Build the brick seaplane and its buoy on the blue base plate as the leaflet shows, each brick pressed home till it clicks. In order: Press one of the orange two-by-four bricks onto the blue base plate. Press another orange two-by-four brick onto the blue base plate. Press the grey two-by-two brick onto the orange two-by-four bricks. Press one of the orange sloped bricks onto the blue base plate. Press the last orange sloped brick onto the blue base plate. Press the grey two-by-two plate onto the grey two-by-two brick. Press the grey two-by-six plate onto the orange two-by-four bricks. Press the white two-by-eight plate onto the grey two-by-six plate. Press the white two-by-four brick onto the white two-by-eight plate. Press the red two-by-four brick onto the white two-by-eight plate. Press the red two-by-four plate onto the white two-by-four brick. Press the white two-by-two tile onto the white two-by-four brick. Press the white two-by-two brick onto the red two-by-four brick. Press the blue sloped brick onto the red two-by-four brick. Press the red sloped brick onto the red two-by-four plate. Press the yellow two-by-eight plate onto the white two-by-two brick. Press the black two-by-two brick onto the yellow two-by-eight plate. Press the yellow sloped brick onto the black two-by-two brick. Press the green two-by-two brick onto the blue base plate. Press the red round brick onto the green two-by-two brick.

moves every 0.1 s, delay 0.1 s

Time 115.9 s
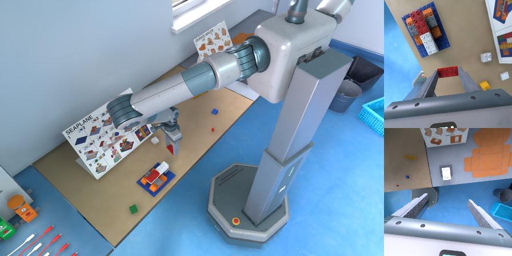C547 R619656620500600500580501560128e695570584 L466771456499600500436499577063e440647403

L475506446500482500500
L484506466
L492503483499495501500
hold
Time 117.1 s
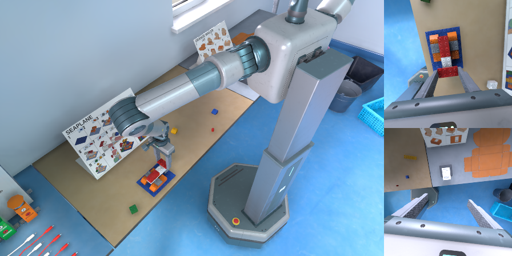C547 R619656620500600500580500560128e694570584 L458773439499600500422499563063e447638389

L502503501
L502501500
L502501498
L500500497
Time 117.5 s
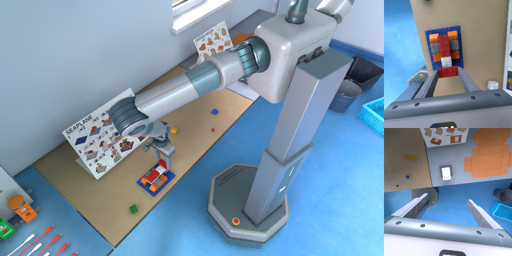C547 R619656620500600500580500560128e694570584 L458775439500600500422500562063e447639390

L499500498
L498500500
hold
L500501502
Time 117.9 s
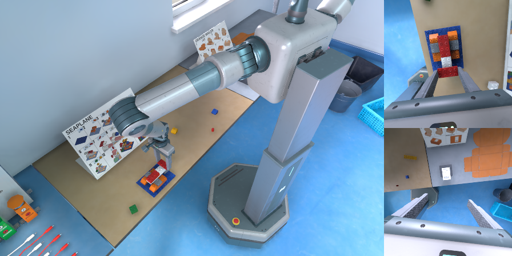C547 R619656620500600500580500560128e694570584 L458775439500600500422500562063e447639389

L502502501
L502506501
L502510500
L502510500
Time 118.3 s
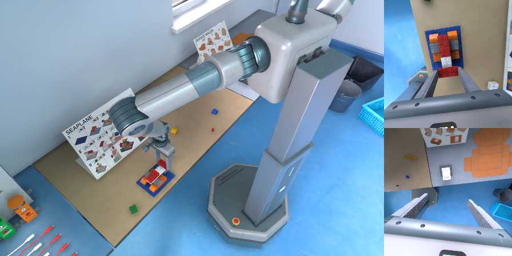C547 R619656620500600500580500560128e694570584 L458775439499600500422500562063e447639390

hold
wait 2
L501503499
L501500499
L501499499
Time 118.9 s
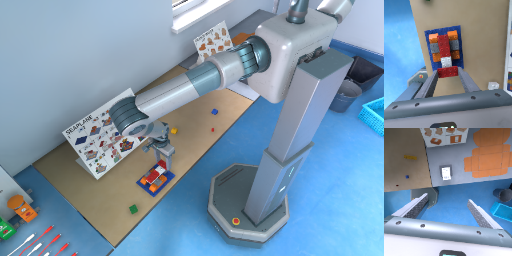C547 R620656620500600500580501560128e694570584 L458775439499600500422500562063e446640390

L501499499501501499510
hold
hold
L501499499500500500500
